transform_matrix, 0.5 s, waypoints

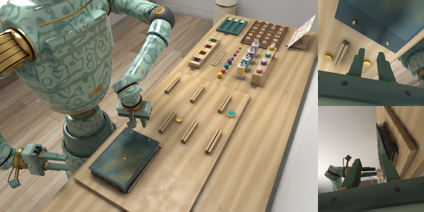R 277 -322 96, 90 43 -6, -3 -8 -100, 40. L 396 -58 100, -4 22 -97, -95 -32 -3, 26. Base. Camera 820 -576 813, -39 61 -69, 86 52 -3
right matrix: 0.435 -0.030 0.900 0.277 -0.899 -0.076 0.432 -0.322 0.056 -0.997 -0.060 0.096; gripper: 0.040
left matrix: 0.316 -0.948 -0.040 0.396 -0.923 -0.317 0.219 -0.058 -0.221 -0.032 -0.975 0.100; gripper: 0.026
base: 0.000 0.000 0.000

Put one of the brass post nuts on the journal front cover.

right matrix: 0.434 -0.029 0.900 0.278 -0.899 -0.076 0.431 -0.322 0.056 -0.997 -0.059 0.096
left matrix: 0.849 -0.528 -0.011 0.390 -0.528 -0.849 0.011 0.021 -0.016 -0.004 -1.000 0.062; gripper: 0.039
